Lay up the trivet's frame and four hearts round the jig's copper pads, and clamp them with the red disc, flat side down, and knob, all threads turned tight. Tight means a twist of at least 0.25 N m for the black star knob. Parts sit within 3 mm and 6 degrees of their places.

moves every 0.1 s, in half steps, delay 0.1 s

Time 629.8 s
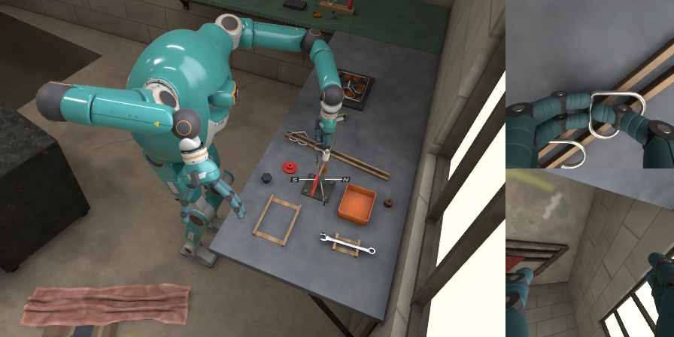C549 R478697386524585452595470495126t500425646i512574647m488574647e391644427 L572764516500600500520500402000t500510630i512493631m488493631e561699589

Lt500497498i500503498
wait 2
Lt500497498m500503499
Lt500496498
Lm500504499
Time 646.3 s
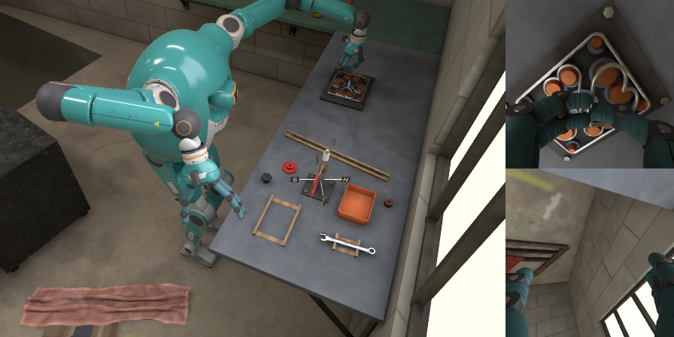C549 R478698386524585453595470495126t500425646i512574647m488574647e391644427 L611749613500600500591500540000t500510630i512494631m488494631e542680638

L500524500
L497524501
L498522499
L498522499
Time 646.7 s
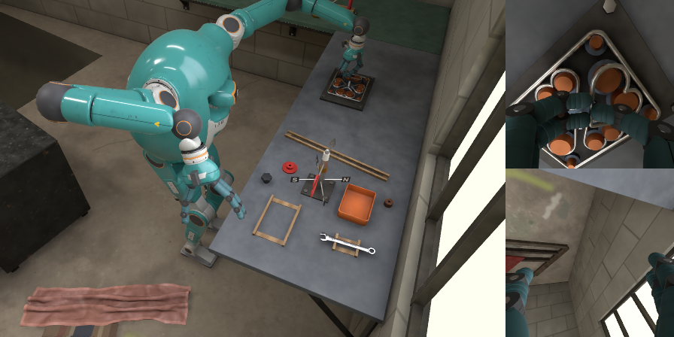C549 R479698386524585453595470495126t500425646i512574647m488574647e391644427 L611755613500600500592500540000t500510630i512494632m488494631e543682638

L498522499
L498520499
L498518499
L498512499
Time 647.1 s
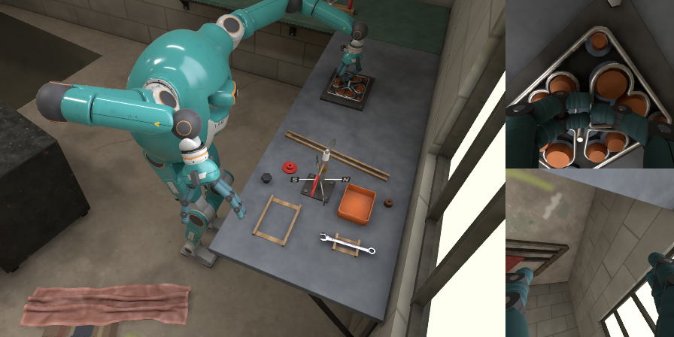C549 R479698386524585453595470495126t500425646i512574647m488574647e391644427 L611759612500600500592500540000t500509629i512494632m488494631e543683638

hold
Lt500489491i500509496m500509495
Lt500487490i500510495m500510494
Lt500490492i500508496m500508495
L500500500t500496498i500503499m500503499
Lt500501500i500499500m500499500
L500498500t500502500i500498500m500498500
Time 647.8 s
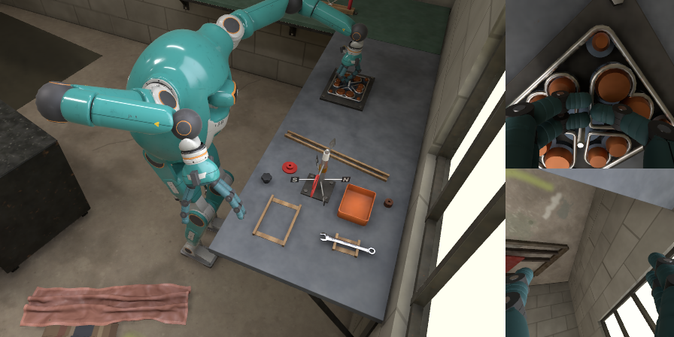C549 R479698386524585453595470495126t500425646i512574647m488574647e391644427 L611760612500600500592500540000t500510630i512494632m488494632e543683638

Lt500504500i500496500m500496500
Lt500505500i500494500m500495500
Lt500505500i500492500m500492500
Li500494499m500494499
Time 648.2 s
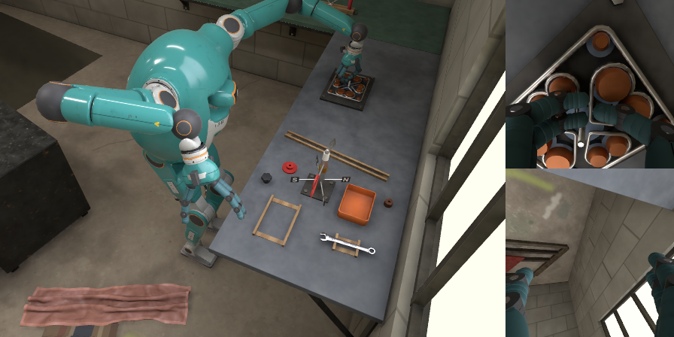C549 R479698386524585453595470495126t500425646i512574647m488574647e391644427 L611760612500600500592500540005t500513630i512490632m488490631e543683638

hold
Li500497499
L500498500t500503500i500496500m500497500
L500480500t500510500i500490500m500491500
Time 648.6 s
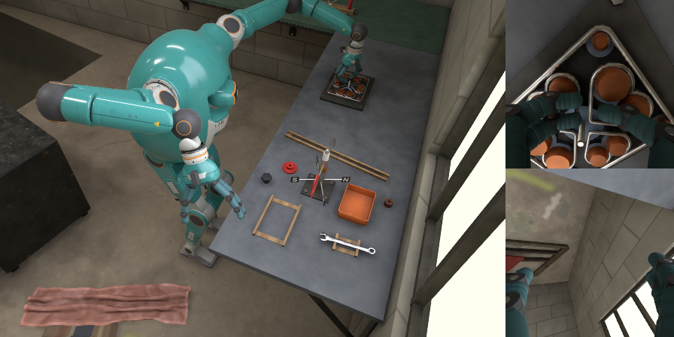C549 R479698386524585453595470495126t500425646i512574647m488574647e391644427 L611760612500600500592500540015t500517629i512484631m488484631e543683638

L499456497500502500500t500509500m500491500
L493432489501508498500i500494500
L486424475502516494500
L469442447502524484500
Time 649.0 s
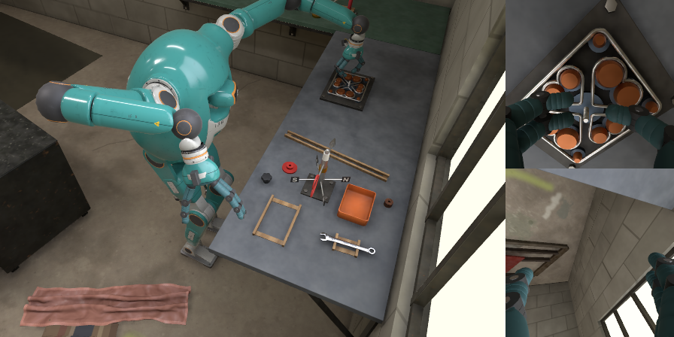C549 R479697386524585452595470495126t500425646i512574647m488574647e391644427 L609747610502600501594498534032t500525629i512476631m488476631e541678640

L451468420504532472500
L440486405508534462500
L436492397506536455500
L433494394504536456500
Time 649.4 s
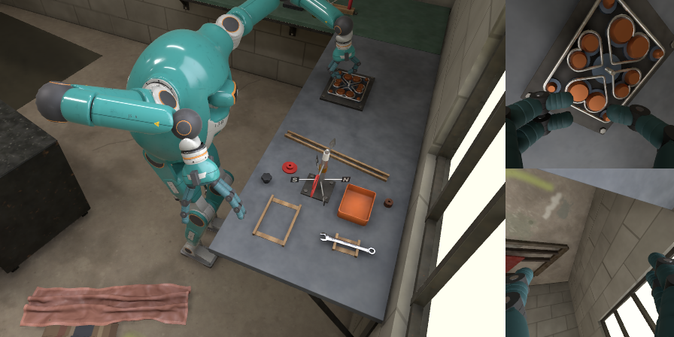C549 R478698386524585453595470494126t500425646i512574647m488574647e391644427 L598742591529596502595471510033t500526629i512476631m488475631e533673646

L433494394502536462500
L436496392501538475500e522506483
L438500393502538490500e538510467
L440500394503536503500
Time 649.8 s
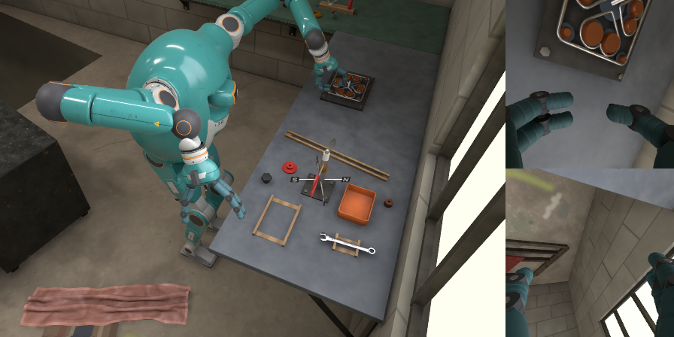C549 R478697386524585452595470494126t500425646i512574647m488574647e391644427 L585741568547588492586452484033t500526629i512476631m488475631e537674643

L439506396504536512500
L441502396504536512500
L441512396505536510500
L442514395502536507500e550522418
